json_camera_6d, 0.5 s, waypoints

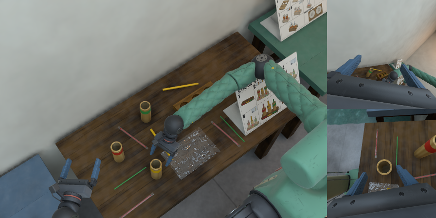R -17 229 1792, -31 77 56, -79 -54 30, 82. L -284 189 1348, 16 -83 54, 93 -5 -36, 110. Base. Camera 1876, 0 -48 -87
{"right": {"position": [-0.017, 0.229, 1.792], "rotation": [-0.534, 0.351, -0.769, -0.788, -0.535, 0.304], "gripper": 0.082}, "left": {"position": [-0.284, 0.189, 1.348], "rotation": [-0.325, -0.560, -0.762, 0.931, -0.050, -0.361], "gripper": 0.110}, "base": [0.000, 0.000, 0.000]}

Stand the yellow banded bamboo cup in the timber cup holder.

{"right": {"position": [-0.033, 0.265, 1.840], "rotation": [-0.536, 0.351, -0.768, -0.787, -0.537, 0.304], "gripper": 0.082}, "left": {"position": [-0.284, 0.189, 1.348], "rotation": [-0.326, -0.560, -0.762, 0.931, -0.050, -0.362], "gripper": 0.110}, "base": [0.000, 0.000, 0.000]}
